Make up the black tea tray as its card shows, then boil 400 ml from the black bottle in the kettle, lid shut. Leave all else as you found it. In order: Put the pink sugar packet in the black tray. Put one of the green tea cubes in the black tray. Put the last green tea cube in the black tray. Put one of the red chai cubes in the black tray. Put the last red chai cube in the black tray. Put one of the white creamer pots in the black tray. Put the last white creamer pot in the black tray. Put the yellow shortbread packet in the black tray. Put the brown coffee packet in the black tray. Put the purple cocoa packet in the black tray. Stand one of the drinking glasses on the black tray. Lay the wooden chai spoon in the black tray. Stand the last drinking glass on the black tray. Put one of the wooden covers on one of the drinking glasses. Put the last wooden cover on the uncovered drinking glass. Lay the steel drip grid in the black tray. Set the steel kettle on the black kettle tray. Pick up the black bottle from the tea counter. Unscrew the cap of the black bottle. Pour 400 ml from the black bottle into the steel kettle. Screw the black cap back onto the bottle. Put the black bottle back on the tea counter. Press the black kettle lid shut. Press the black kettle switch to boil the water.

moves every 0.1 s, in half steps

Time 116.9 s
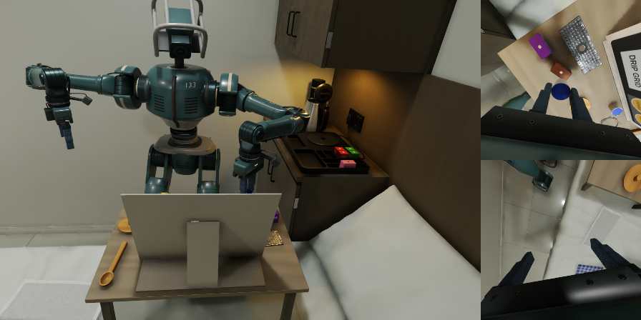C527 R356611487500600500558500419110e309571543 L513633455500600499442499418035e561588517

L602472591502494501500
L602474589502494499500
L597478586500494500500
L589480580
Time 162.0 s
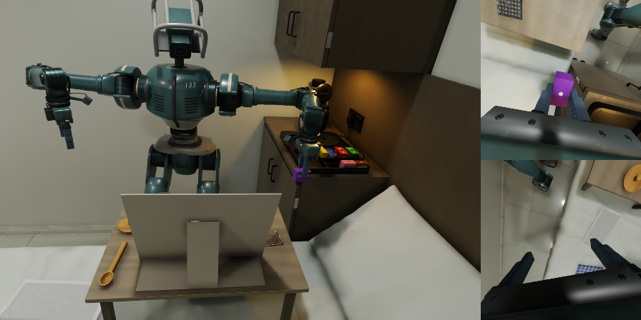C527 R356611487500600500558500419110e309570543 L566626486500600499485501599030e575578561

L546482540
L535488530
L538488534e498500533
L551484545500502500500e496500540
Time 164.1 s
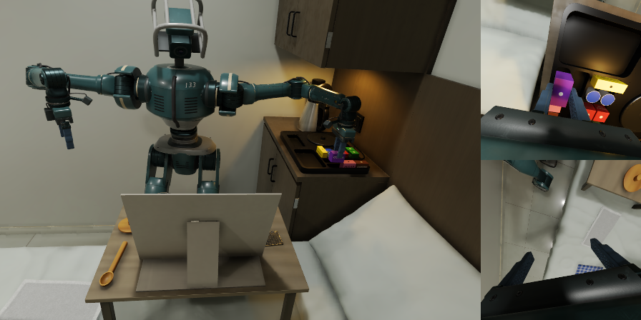C527 R356611487500600500558500419110e309570543 L609627524500600500490500599030e570574588

L501544502e501512502
L500538500
L500532500
L500528500
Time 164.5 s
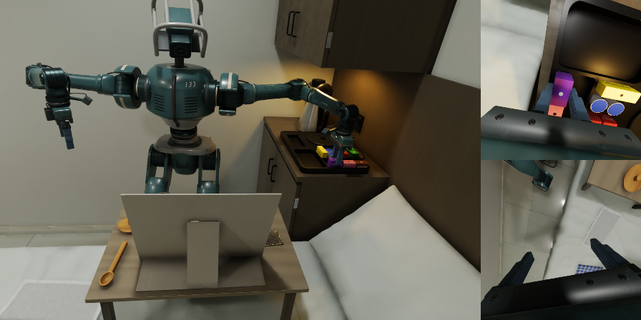C527 R356611487500600500558500419110e308570543 L609634524500600500490500599030e570575588

L500522500
L500518500
L500510500
hold
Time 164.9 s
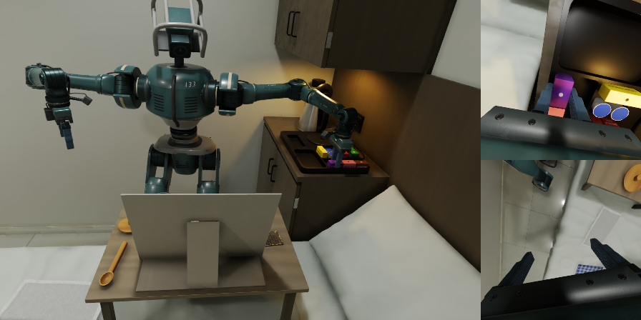C527 R355611487500600500558500419110e308570543 L609637523500600499490501599031e570576588

hold
hold
L500500500
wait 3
L500500500500500500508
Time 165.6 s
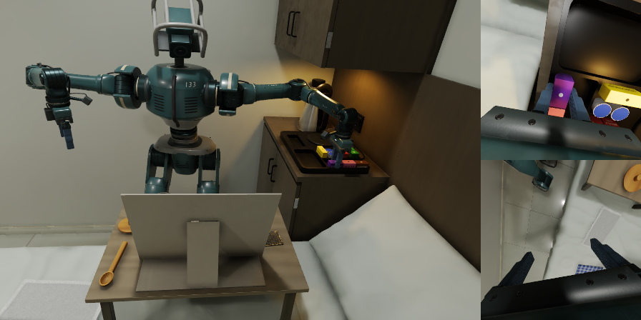C527 R356611487500600500558500419110e308570543 L609637523500600500490500599030e570576588

hold
hold
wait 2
L500490500
L500478500
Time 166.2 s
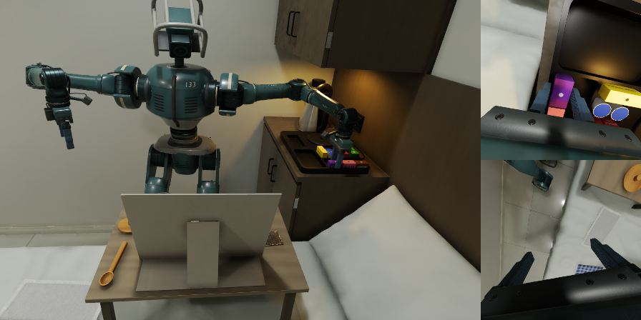C527 R356611487500600500558500419110e308570543 L609636523500600500490500599038e570575588

L495466497
L485462491501502502500
L463472479501504502500
L437490463501506502500
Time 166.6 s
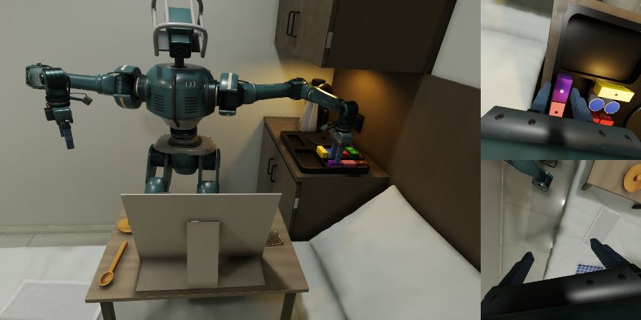C527 R356611487500600500558500419110e308570543 L607630522499600500490500600038e570574588

L412500449501508502500e504506491
L393502437499510504540e508510477
L383500431500510506540e511508464
L381500432500510506540e513502453
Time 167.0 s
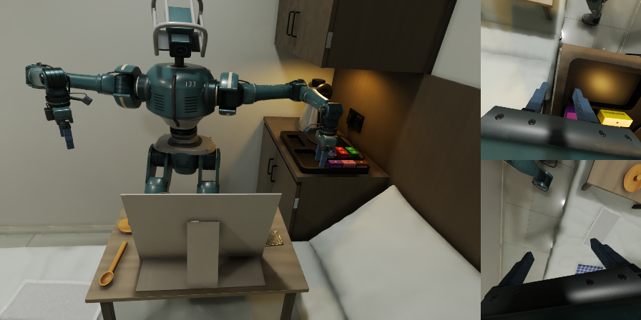C527 R356611487500600500558500419110e308570543 L585629509497600500498500600053e572576583

L381502432499510504540e514508443
L383500433499510504532
L383500433499512504500
L381502432500512506500
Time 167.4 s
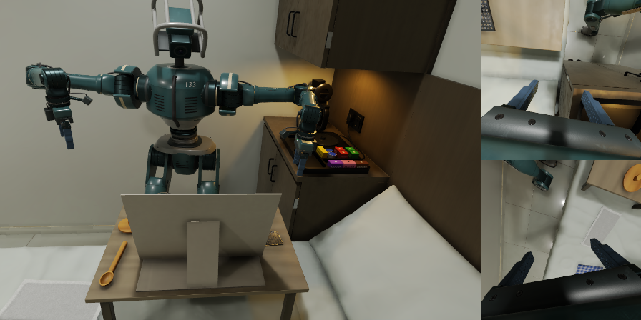C527 R356611487500600500558500419110e309570543 L559629495494600500505500600089e574577569

L381502432502512506500
L381502432502512506500
L393502439499510504500
L408502448499508504500
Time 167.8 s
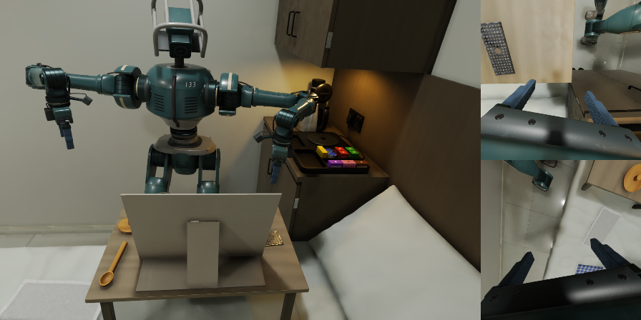C527 R356611486500600500558500419110e308570543 L535630481491600502514500599094e574580548

L430500462499506504500
L451500471501506502500
L451500471499506502500e486500454
L437502463499506502500e475498436
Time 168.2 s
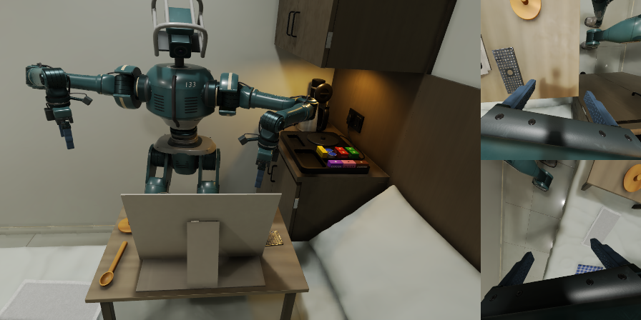C527 R356611487500600500558500419110e308570543 L522630474489599502518500598094e570582535

L413502451501508504500
L393502439501510504500
L383502433501510504500
L381502432499510504500
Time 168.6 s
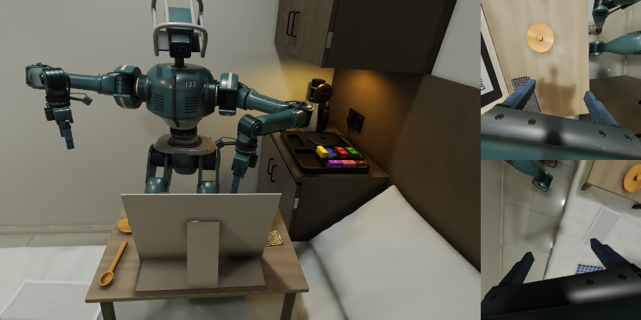C527 R356611487500600500558500419110e308570543 L501630462486599504525499597094e560583515

L383502433499510504500
L381502432499512504500
L381504432499510504500
L383504433499510504500
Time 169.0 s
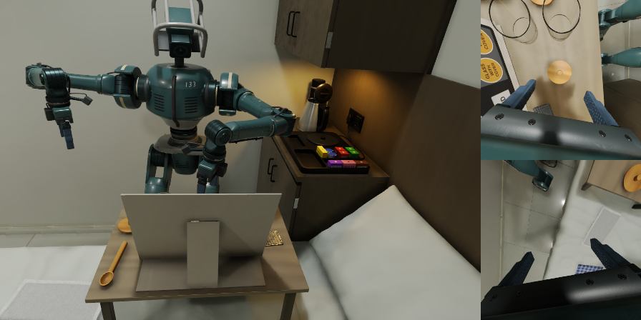C527 R356611487500600500558500419110e308570543 L477631448484598506532499595094e540585496

L383502433499510504500
L383502433499508502500
L391506438501508502500
L405508444501506502500
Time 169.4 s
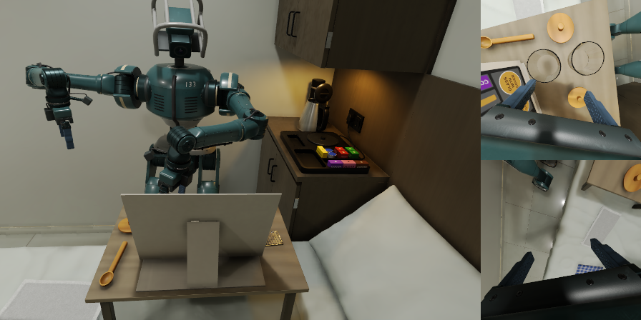C527 R356611487500600500558500419110e308570543 L452631435482598508538499592094e513584485

L434512460499504502500
L465518476
L489514488498502501500
L497506495
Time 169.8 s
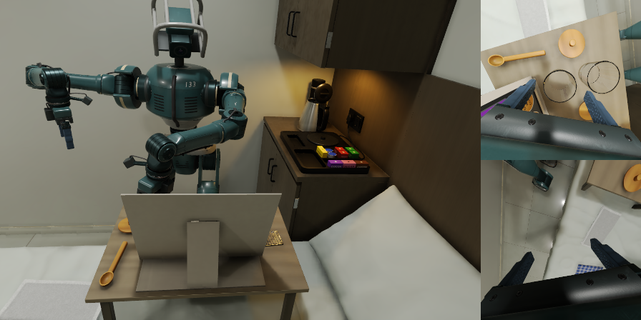C527 R356611487500600500558500419110e308570543 L442634429481598509540499592094e499585483

hold
hold
L502500499
hold
hold
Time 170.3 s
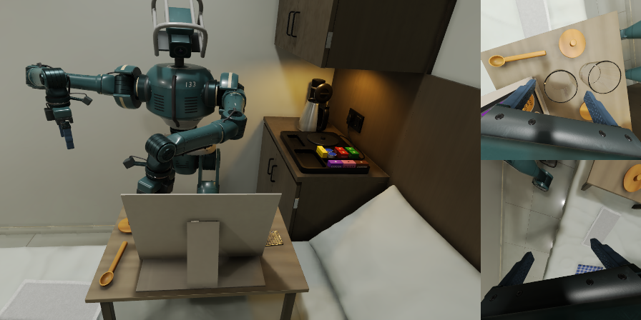C527 R356611487500600500558500419110e308570543 L442634429481598508541500591094e499585483

L500508500
L502518501
L502532501
L502542501
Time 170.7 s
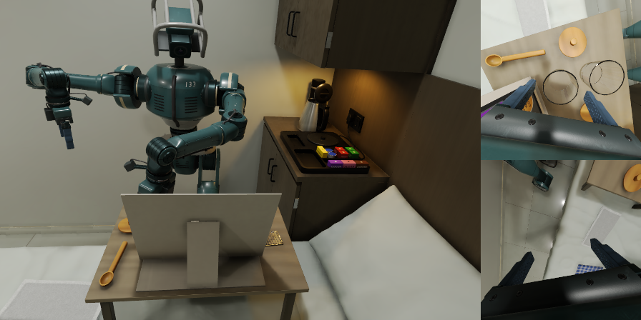C527 R356611487500600500558500419110e308570543 L443638429481598508540500591094e499586483

L502548501
L502548501
L502538501
L500524500
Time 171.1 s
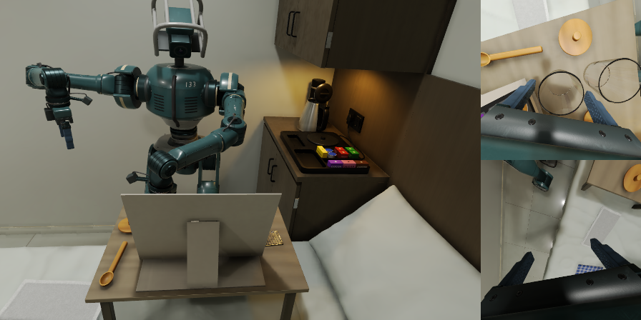C527 R356611487500600500558500419110e308570543 L443647429481598509540500592094e499591484

hold
L498502501
hold
L500500500500500500477
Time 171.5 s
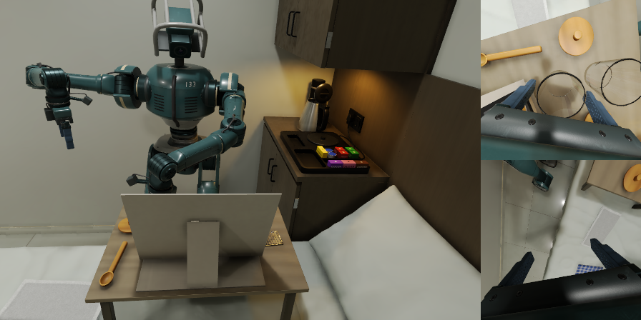C527 R356611487500600500558500419110e308570543 L443649429481598508540500591094e499592484

hold
hold
hold
hold
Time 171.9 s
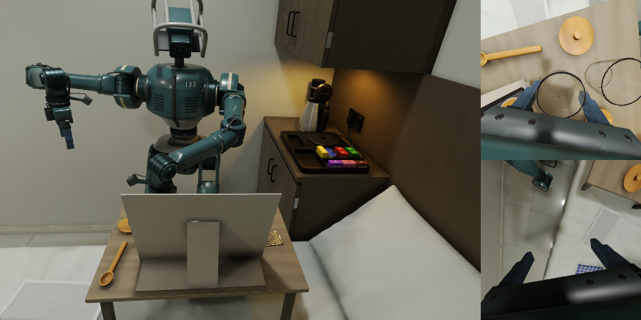C527 R356611487500600500558500419110e308570543 L443649429481598508540500592075e499592484

hold
L500500500501500502494
hold
L500500500500500500500
hold
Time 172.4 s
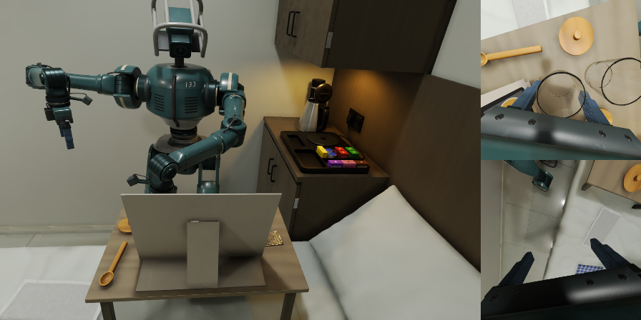C527 R356611487500600500558500419110e308570543 L443649429481598508540500592075e499592484

hold
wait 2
L500486500
L500466500
L503432503
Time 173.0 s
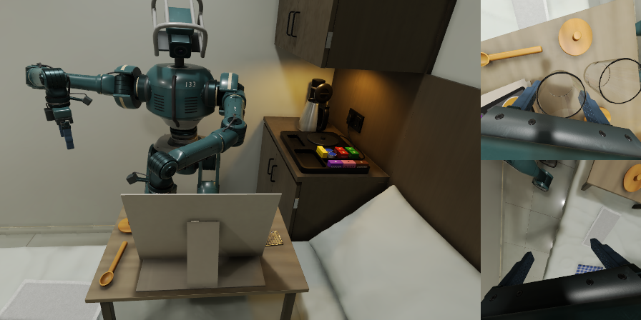C527 R356611486500600500558500419110e308570543 L443646429481598508540500592075e499590484

L510406508
L528390522500498500500
L548390539
L572412560501496502500
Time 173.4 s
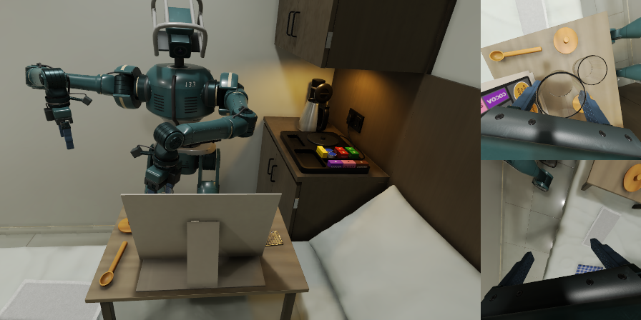C527 R355611486500600500558500419110e308570543 L449625434481598508540500592075e510581484

L588436574501494502500e625476533
L598462584502494499500
L603478587502496499500
L607488586502496499500
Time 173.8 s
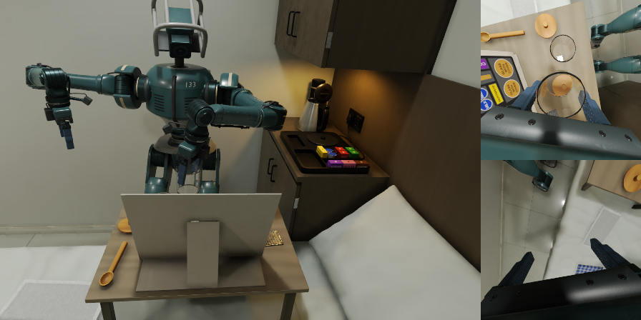C527 R356611487500600500558500419110e308570543 L468615450481598507536501593075e536578493

L611488583502494499500
L614490580502494499500
L615490575502494501500
L618492572
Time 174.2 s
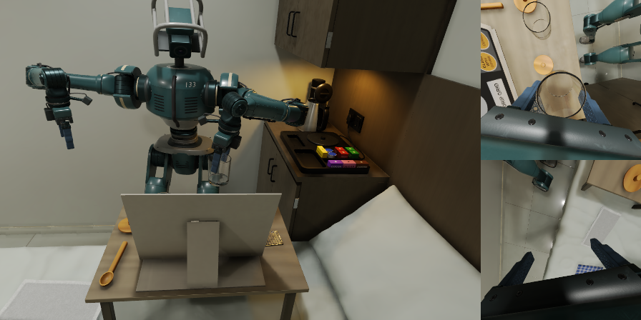C527 R356611487500600500558500419110e308570543 L492613467480598506532501595075e557579512

L618492570502496499500
L610494564502494499500
L597494553
L572496539502498499500
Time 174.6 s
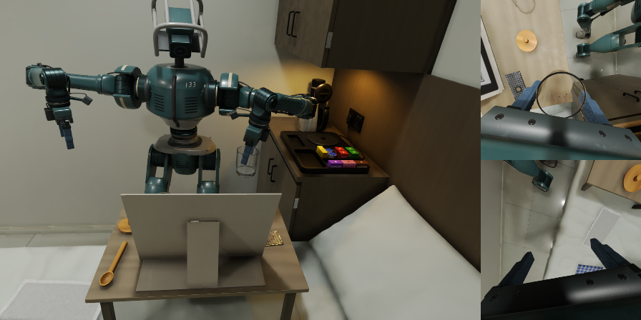C527 R356611487500600500558500419110e308570543 L512612479480598505529501596075e570579534

L555496529502498499500
L553496528500496500500
L565496535500496500500
L585494550500496500500
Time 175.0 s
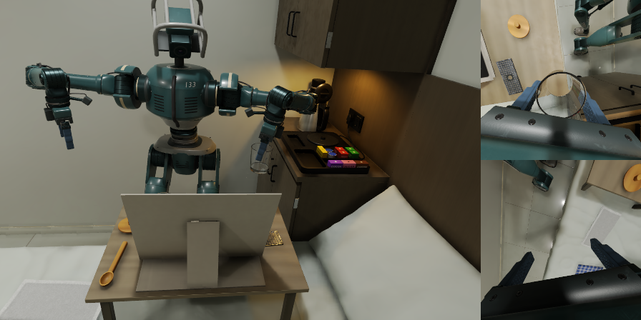C527 R356611486500600500558500419110e308570543 L527611487480598505527500596075e574579547

L602494564500496500500
L609494577500494500500
L609494583502494499500e497500615
L602494589502494499500
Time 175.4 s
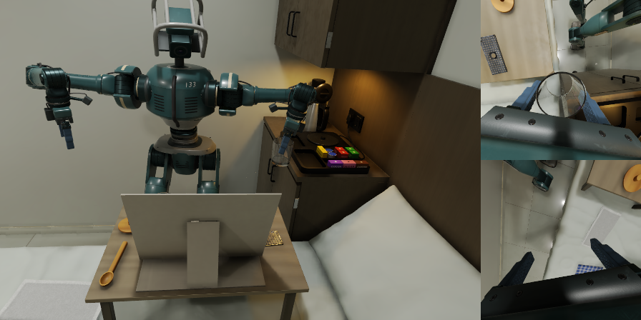C527 R356611487500600500558500419110e308570543 L548610502480598504523501597075e574577571

L598496596e476486612
L589498605502496499500e464458615
L583496611500494500500e449432613
L575494613500494500500e438422603
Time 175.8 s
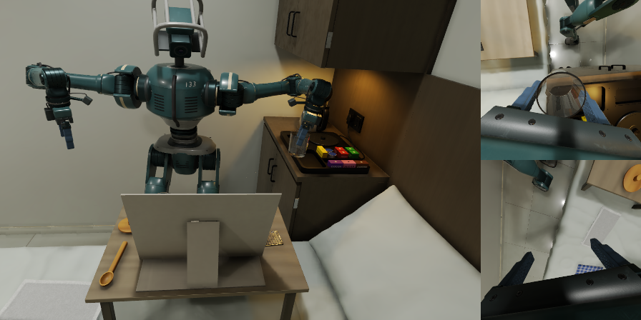C527 R356611487500600500558500419110e308570543 L565610521480598504520500598075e566570595

L569494614e439442584
L561498606502498499500e451474565
L553506593502496499500e461494549
L537512563
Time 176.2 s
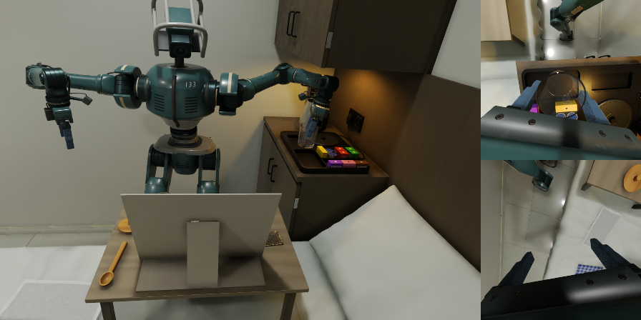C527 R356611487500600500558500419110e308570543 L581610546480598503517500599075e555562609

L519516534
L507512513
hold
hold
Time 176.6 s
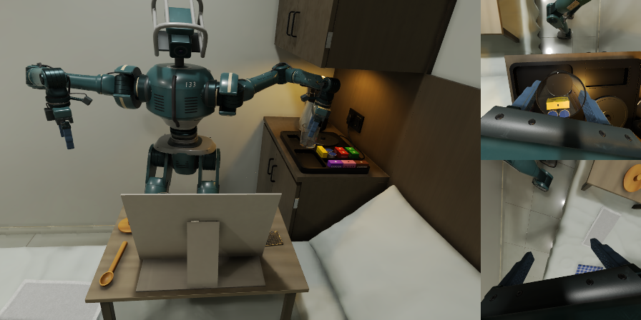C527 R356611487500600500558500419110e308570543 L583613550480598504516500599075e554563611

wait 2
L499506498
L499516498
L499530498
L500540500
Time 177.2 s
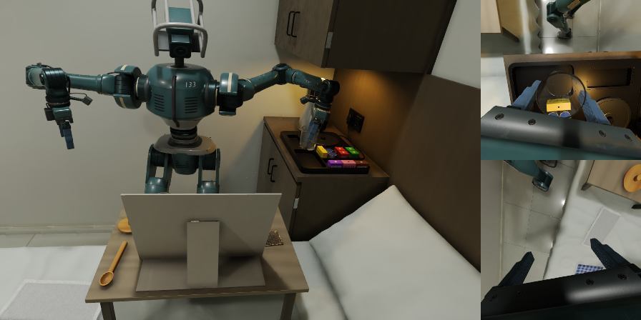C527 R356611487500600500558500419110e308570543 L583616550480598504516500599075e554564611

L500544500
L498538501
L498532501
L500526500
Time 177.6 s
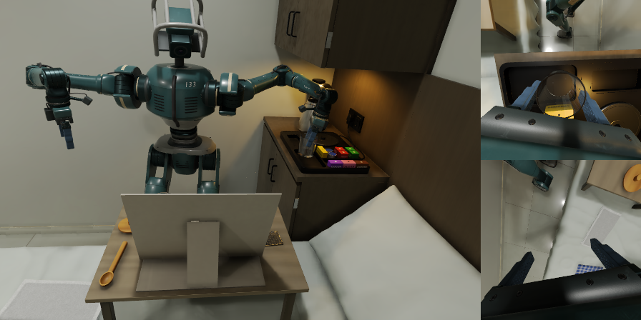C527 R356611487500600500558500419110e308570543 L583624550480598504516500599075e554565611

L500520500
L500516500
L501508502
hold
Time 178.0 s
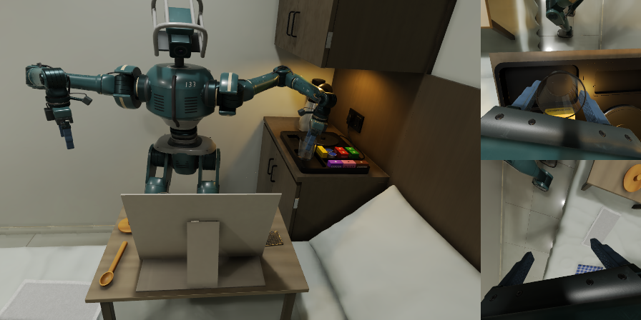C527 R355611487500600500558500419110e308570543 L583628550480598503516500599075e555566611

hold
L500500500500500500500
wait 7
L500498500500500500513
L500500500
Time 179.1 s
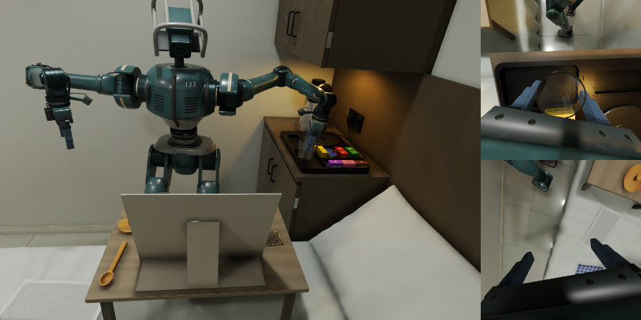C527 R356611487500600500558500419110e308570543 L583628550480598503517500599079e554566612

hold
hold
hold
L500492500
L500480500
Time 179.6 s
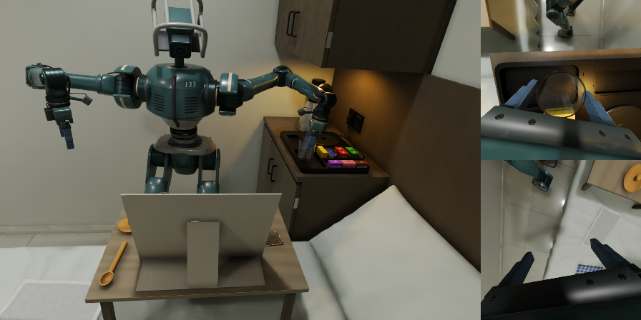C527 R356611487500600500558500419110e308570543 L583628550480598503517500599088e554566612

L501456498500498500500
L498428494
L492426479500490500500
L483442457500480500500
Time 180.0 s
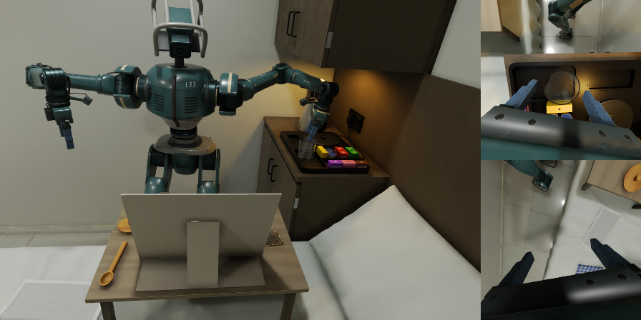C527 R356611487500600500558500419110e308570543 L583617549480598503515500599088e554562611

L470468425500464500500
L460488395500450500483e535494452
L450500379500442500500e540498440
L442504375499440498500e540498434
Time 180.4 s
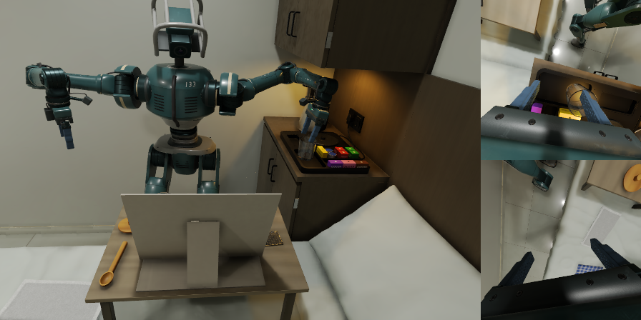C527 R356611487500600500558500419110e308570543 L575611528480598496481500598074e561560601

L433506377499438498500
L427506381498438499500
L423510386498438499500
L417510389498440499500
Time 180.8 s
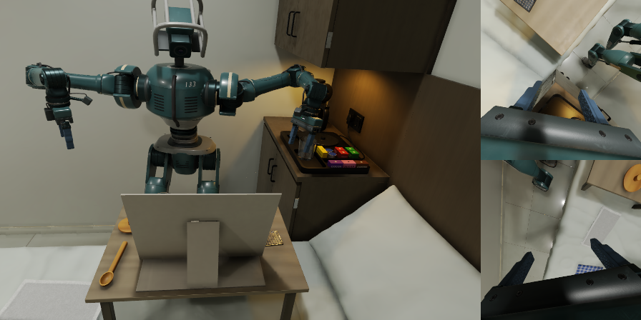C527 R356611487500600500558500419110e308570543 L560612503484598488440500580071e569561585

L423510402498446499500
L432510421498456499500
L449508441498466501500
L462504458498476501500
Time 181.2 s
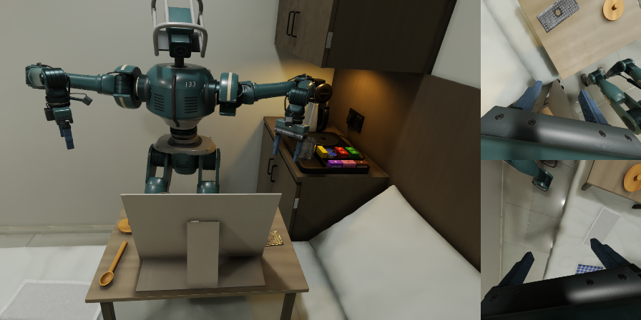C527 R356611487500600500558500419110e308570543 L546614486488598483418500557071e574568567

L460506459500474500500
L445508446499468498500
L425514429499458498500
L408518417498448499500e469596357
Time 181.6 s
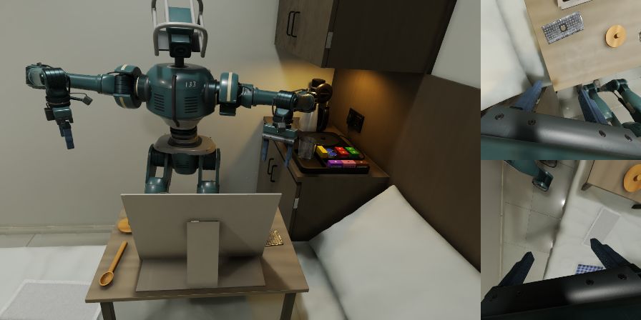C527 R356611487500600500558500419110e308570543 L535615475493598481407500537071e574582549

L397520415498442499500e446582351
L391520417498440499500e432560359
L389526424498440501500e425522373
L388528428498440499500e425492387
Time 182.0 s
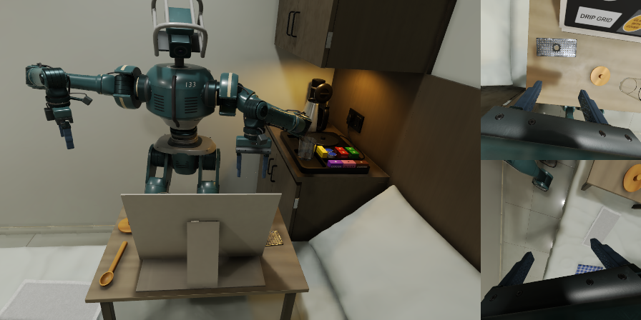C527 R356611487500600500558500419110e308570543 L513620458501598480400500495071e561594519

L392526435498444499500e422480400
L401526445498450501500e422484417
L423522460498462501500e434488439
L450516474498474501500e457490464
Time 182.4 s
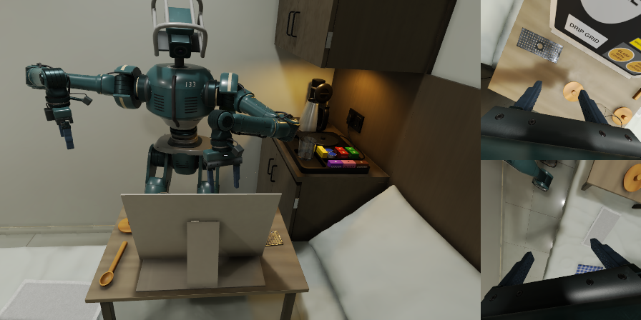C527 R356611486500600500558500419110e308570543 L493625446509598481408501461071e546591501

L474508488498486501500e478486481
L489504497
hold
hold
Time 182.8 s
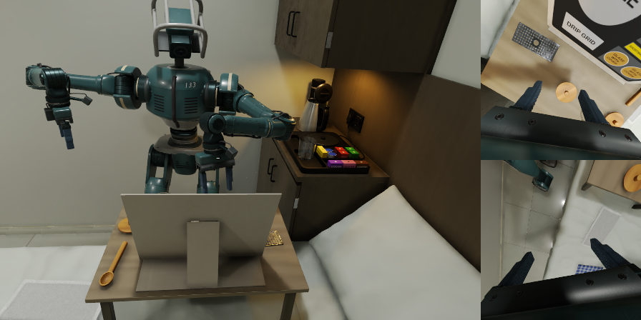C527 R356611487500600500558500419110e309570543 L489626445510598481411500455071e543589499

L502500499
hold
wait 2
B500500495
B500500483
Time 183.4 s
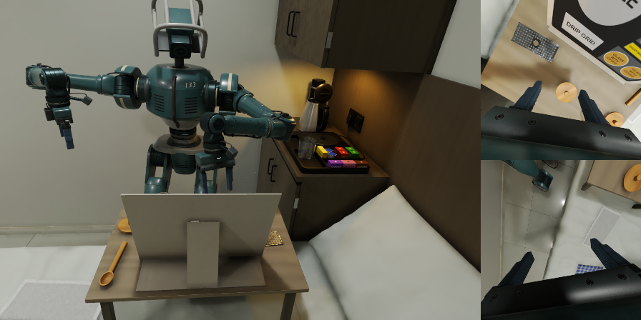C527 R355611487500600500558500419110e308570543 L489626444510598481411500455071e543589498

B500500466
B500500450
B500500438
B500500432
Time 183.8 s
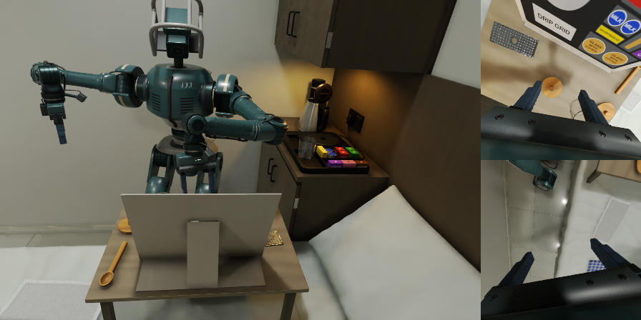C527 R344611499500600500547500412110e305570561 L471626439507598480405500467071e532589486

B500500431
B500500435
B500500443
B500500456
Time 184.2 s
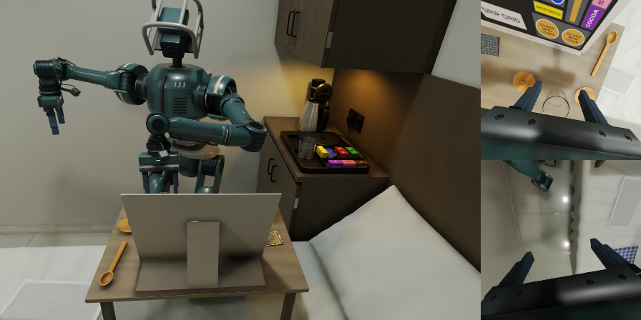C527 R332611518500600500529500404110e305570587 L445626436503598479401500486071e513589470

B500500474
hold
hold
hold
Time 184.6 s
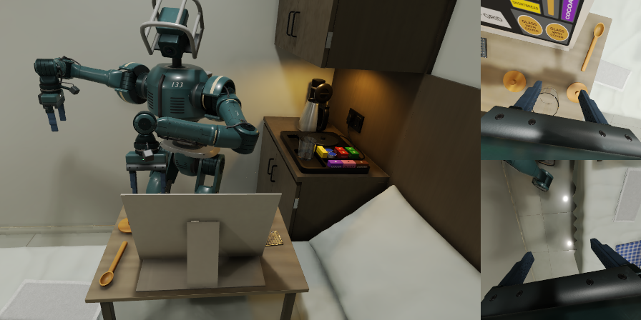C527 R329611524500600500525500403110e306570593 L438626436502598479400500491071e508589467

hold
hold
L493508489500502500461
L483518475
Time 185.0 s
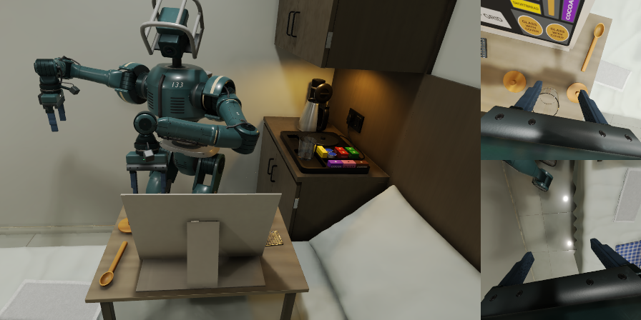C527 R329611523500600500525500403110e306570593 L438626435502598479400500491066e508589467

L469532454500504500500
L460540442500508500500
L463538446500508500500
L472530458500506500500
